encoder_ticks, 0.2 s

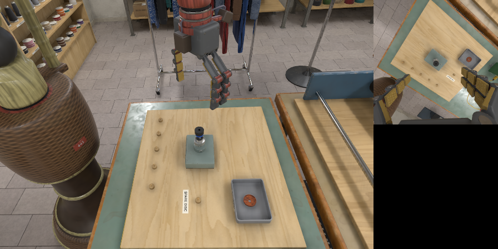R joints -9 18 21 76 0 64 124, 667 98 263, 0 0 -100, 90 -43 0, 132. Torso joints 258. Camera 864 -331 623, -34 62 -71, 90 43 -6
1948,2258,2292,2910,2046,2775,3462,132,258

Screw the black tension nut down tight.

1948,2270,2266,2927,2046,2772,3462,132,258
